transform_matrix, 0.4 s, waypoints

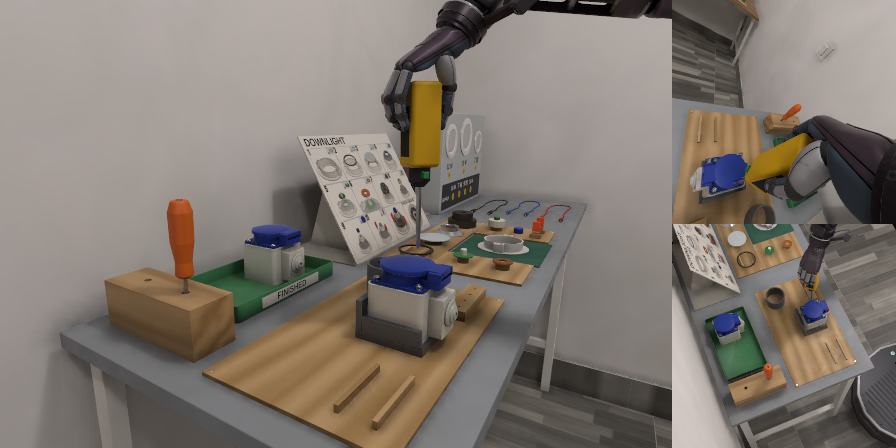R 323 -435 288, -1 -3 -100, 88 48 -2, 37, tips 12 14 104, 17 64 105, 3 65 105, -10 66 102, -23 60 92. Base. Camera 268 138 283, 28 -93 -23, -96 -29 0
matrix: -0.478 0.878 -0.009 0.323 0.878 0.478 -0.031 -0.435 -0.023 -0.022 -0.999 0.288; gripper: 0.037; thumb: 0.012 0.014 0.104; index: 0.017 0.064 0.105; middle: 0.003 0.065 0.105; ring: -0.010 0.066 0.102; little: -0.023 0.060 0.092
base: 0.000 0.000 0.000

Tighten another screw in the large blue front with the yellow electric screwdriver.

matrix: -0.201 0.979 -0.016 0.295 0.979 0.201 -0.026 -0.426 -0.023 -0.021 -1.000 0.288; gripper: 0.022; thumb: 0.011 0.036 0.099; index: 0.017 0.053 0.103; middle: 0.003 0.058 0.104; ring: -0.011 0.061 0.101
